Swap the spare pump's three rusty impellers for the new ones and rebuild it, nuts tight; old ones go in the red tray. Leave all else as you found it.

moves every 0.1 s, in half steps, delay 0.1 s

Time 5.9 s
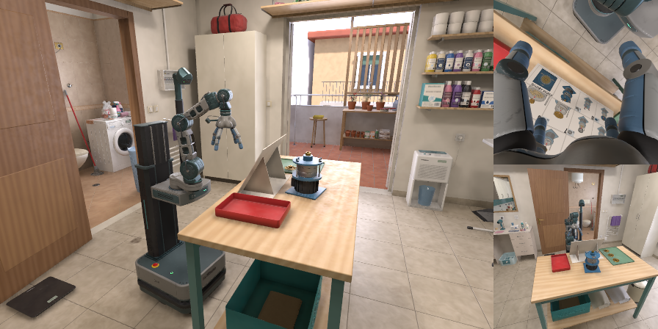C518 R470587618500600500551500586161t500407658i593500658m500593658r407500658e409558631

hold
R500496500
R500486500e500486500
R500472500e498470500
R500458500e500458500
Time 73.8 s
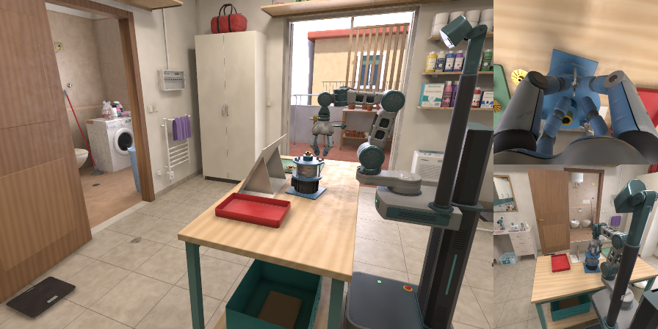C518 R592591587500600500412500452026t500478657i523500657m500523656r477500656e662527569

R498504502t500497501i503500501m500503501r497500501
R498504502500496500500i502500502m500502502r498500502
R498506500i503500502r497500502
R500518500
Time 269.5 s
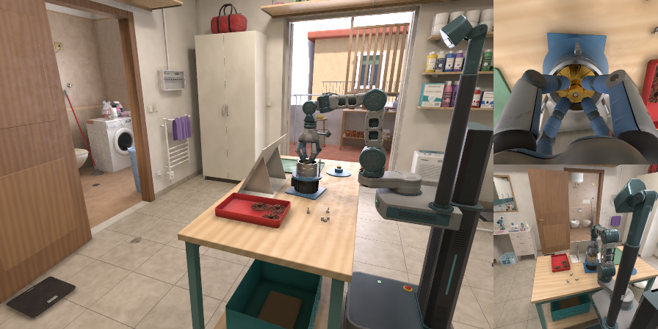C518 R578602596500600500406500465033t500474657i526500657m500526657r474500657e642526566

R500500500500382500500
R500500500500382500500
R500500500500380500500
R500500500500380500500e506498517
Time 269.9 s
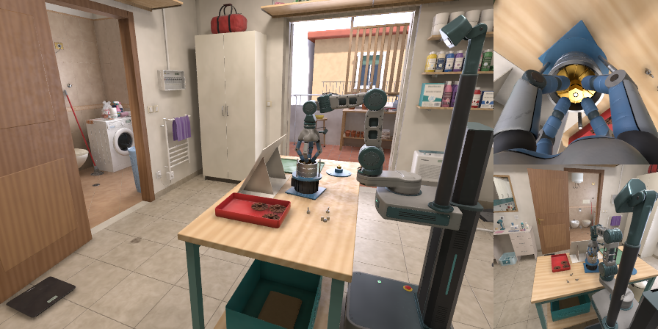C518 R578602597500600500478500403033t500474657i526500657m500526657r474500657e644526571

R500500500500382500500
R500498500500382500500
R500500502500382500500
R500500500500408500500
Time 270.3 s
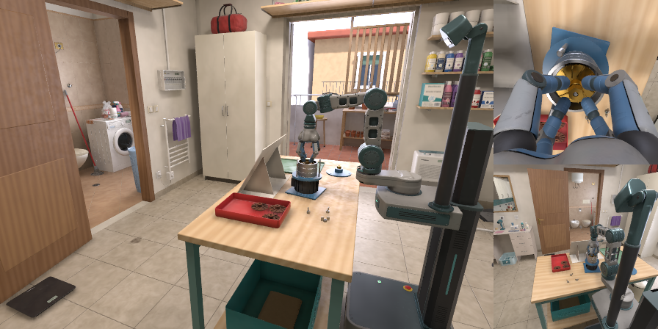C518 R578602596500600500552500415033t500474657i526500657m500526657r474500657e645525575

R500500500500454500500
hold
hold
R500500500500506500500t500504500i496500500m500496500r505500500
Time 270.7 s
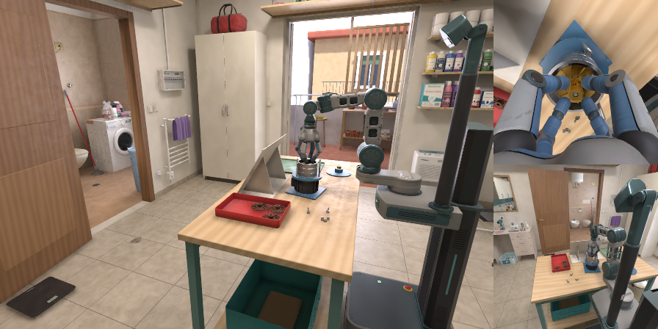C518 R578602597500600501583500444033t500474657i526500657m500526657r474500657e646525577

R500500498500510500500
R500500500500518500500t500504500i496500500r505500500
R500500500500530500500t500504500i496500500m500496500r505500500
R500500500500564500500t500504500i496500500m500496500r505500500
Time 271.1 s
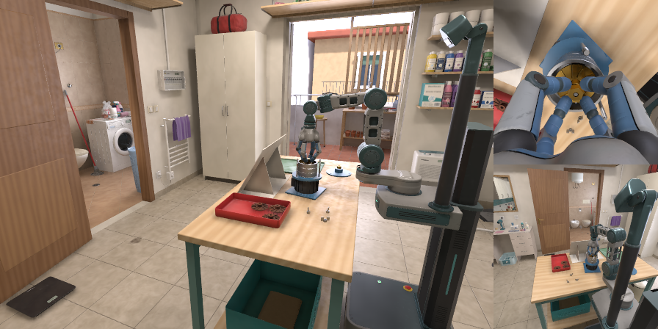C518 R578602597500600501578500438026t500478657i522500657m500523657r479500657e646525577

R500500500500598500500t500504500i496500500r505500500
R502500500500614500500t500499500i496500500m500501500r500500499e491502471
R502500500500616500500t500506497i491500496m500492496r510500495
R500500500500616500500t500512493i482500489m500482490r521500488
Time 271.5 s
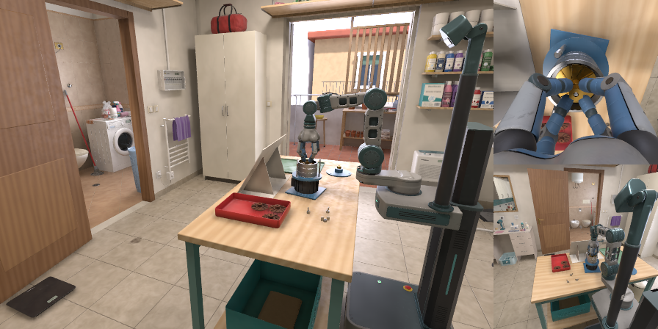C518 R578602597500600500526500404021t500480658i520500658m500520657r480500658e645525573

R500500500500616500500t500518490i475500484m500474485r529500483
R500498500500618500500t500516491m500476486
R500498500500618500500
R500498500500616500500t500515492m500477487
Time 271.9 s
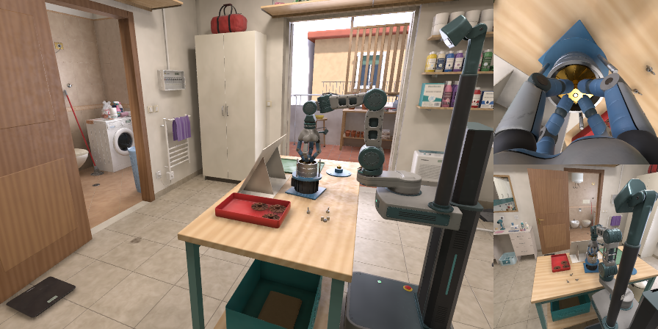C518 R578602596500600500444500417017t500482656i518500656m500518656r482500657e643526569

R500498500500616500500
R500498500500616500500
R500498500500616500500
R500498500500618498500
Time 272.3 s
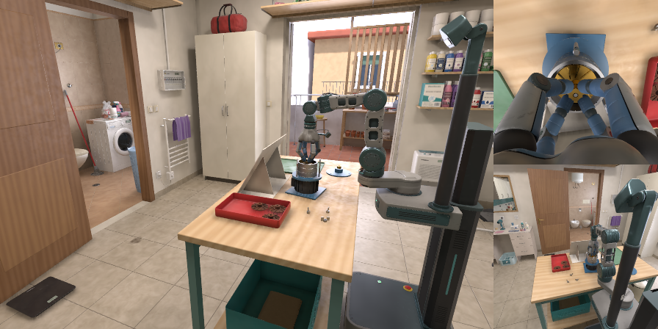C518 R578602596500600500401500489017t500482656i518500656m500518656r482500657e642526565

R500498500500618498500
R500498502500616500500
R502498502500616502500
R502498500500618502500
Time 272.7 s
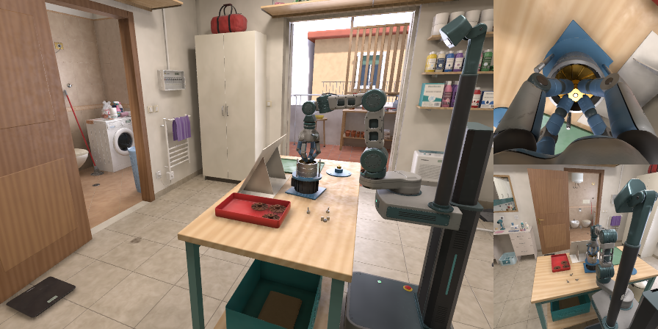C518 R578602596500600500427500568017t500482656i518500656m500518656r482500657e640526562

R500498500500618500500
R500498500500616500500
R502498500500616500500
R502498500500616500500
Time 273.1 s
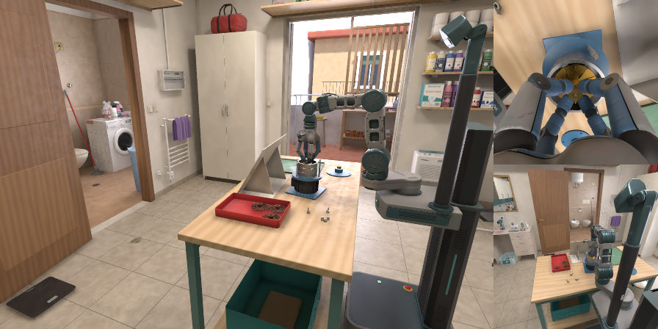C518 R578602596500600500505500600017t500482656i518500656m500518656r482500657e639526560

R502498500500618500500
R502498500500618502500
R502498500500616502500
R502498500500616500500
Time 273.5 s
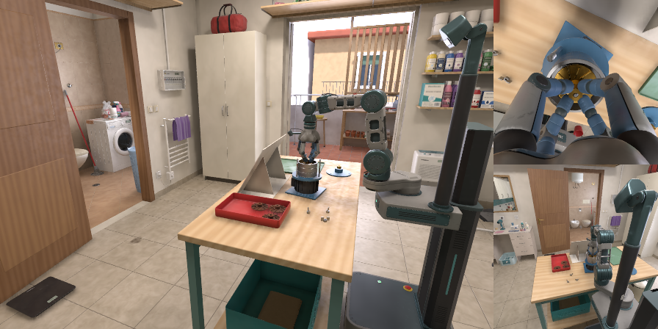C518 R578602597500600500579500561017t500482656i518500656m500518656r482500657e638527558

R500498500500610500500
R500498500500570500500
hold
Rm499477487r528500483
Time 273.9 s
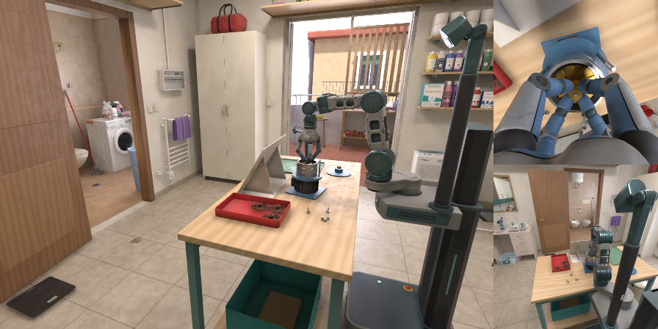C518 R578602597500600500600500493017t500482656i518500656m500518656r482500657e637527557

Rm499477487
Rm499477487
Rm499477487
R500496500t500515493m499477487
Rm498477487
Rm498477487
Rm498477487
Rm498477487
Rm498477487
R500496500500498500500t500508496i487500493m499488494r515500492
R500496500500492500500t500500499i499500500m500499500r499500500
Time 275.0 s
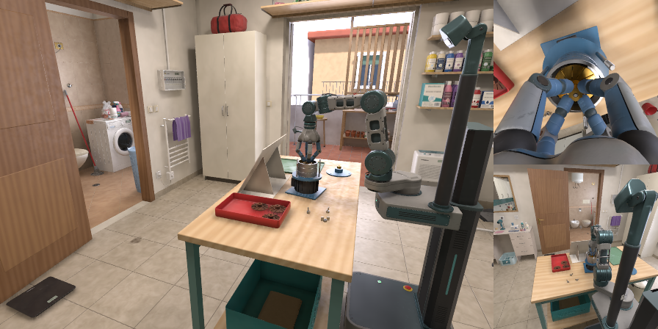C518 R578602597500600500600500493017t500482657i518500656m500518656r482500657e637527557

R500496500500466500500t500498500i502500500m500502500r498500500
R502496500500422500500t500496500i504500500m500504500r496500500e501500496
R502498500500392500500t500494500i506500499m500506499r494500499
R502500498500382500500t500494500i506500500m500506500r494500500
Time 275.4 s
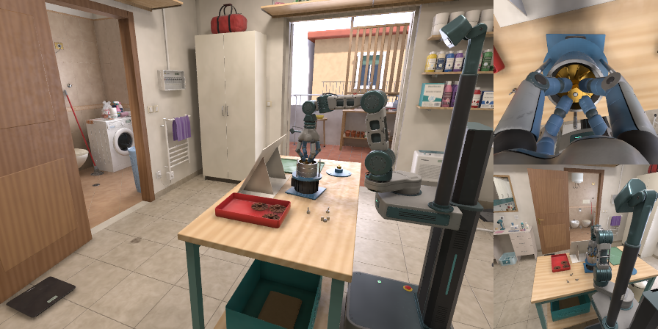C518 R578602597500600500595500531025t500478657i521500657m500522657r479500657e637527557

R500500500500380500500m500503501r496500500
R500502502500382500500t500499501i502500501
R500500500500382500500m500500501
R500500500500382500500
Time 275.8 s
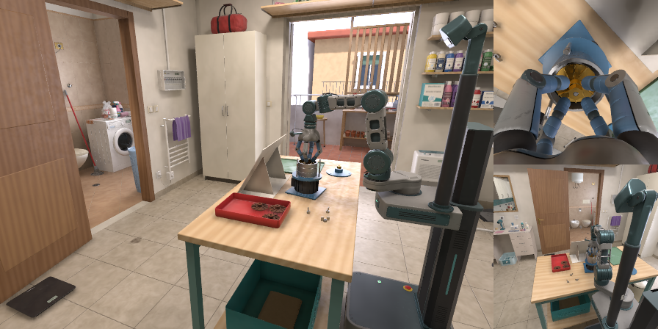C518 R578602596500600500537500593033t500474657i526500657m500526657r474500657e638526558

R500500500500380500500
R500500500500380500500
R500500500500382500500
R498500502500382500500
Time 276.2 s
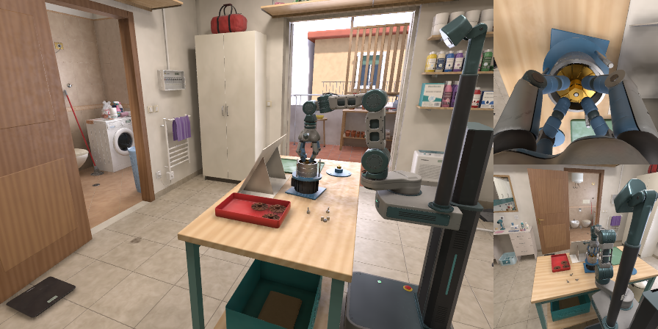C518 R578602596500600500452500588033t500474658i526500657m500526658r474500657e640526560

R500500500500382498500
R500500500500382498500
R500500500500382500500e504498509
R500500500500382500500
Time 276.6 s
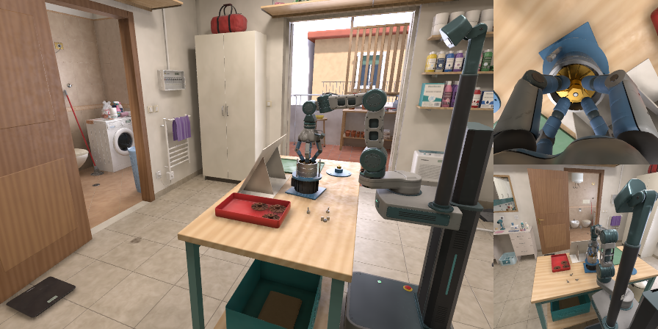C518 R578602596500600500402500519033t500474658i526500657m500526658r474500657e641526563

R500500500500382500500
R500500500500380500500
R500498502500380500500
R500498500500382500500
